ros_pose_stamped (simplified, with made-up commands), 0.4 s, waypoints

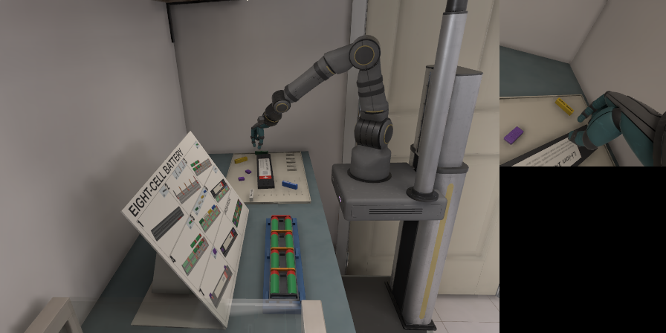R 467 -127 948, 13 10 -99, 62 -79 0, 10, tips 13 23 105, 13 55 105, 5 36 62. Base. Camera 373 1068 1389, 10 -91 -41, -100 -8 -6
pose: {position: {x: 0.4666, y: -0.1267, z: 0.9476}, orientation: {x: -0.942, y: -0.325, z: -0.077, w: 0.028}}
gripper: {position: 0.0104}
thumb: {thumb_x: 0.0128, thumb_y: 0.0228, thumb_z: 0.1045}
index: {index_x: 0.0130, index_y: 0.0554, index_z: 0.1054}
middle: {middle_x: 0.0051, middle_y: 0.0363, middle_z: 0.0624}
base: {forward: 0.0000, left: 0.0000, turn_left: 0.000}

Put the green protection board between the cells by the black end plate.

pose: {position: {x: 0.4559, y: -0.2107, z: 0.9373}, orientation: {x: -0.991, y: -0.074, z: -0.108, w: 0.009}}
gripper: {position: 0.0108}
thumb: {thumb_x: 0.0122, thumb_y: 0.0230, thumb_z: 0.1046}
index: {index_x: 0.0123, index_y: 0.0555, index_z: 0.1056}
middle: {middle_x: 0.0050, middle_y: 0.0363, middle_z: 0.0625}
base: {forward: -0.0001, left: 0.0000, turn_left: 0.000}
